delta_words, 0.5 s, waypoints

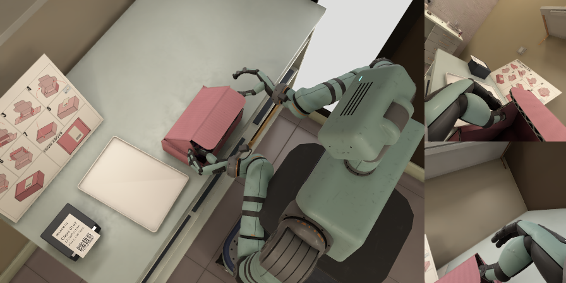R 104 1162 687, -96 25 -11, -14 -10 99, 45, tips 13 11 104, 18 69 106, 4 68 105. L -33 1215 489, -69 8 72, 71 -10 70, 0, tips 13 -32 104, 18 -42 105, 7 -44 106. Base. Camera 2162, 2 92 39, 100 -2 0

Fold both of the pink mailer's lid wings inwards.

R left 18 up 21 near 13 tipaway 14 ccw 40 tipright 15 open 1t500499500i500500500m500500500 L right 1 down 2 tipnear 1 cw 1t500501500i500499500m500499500 B500500500
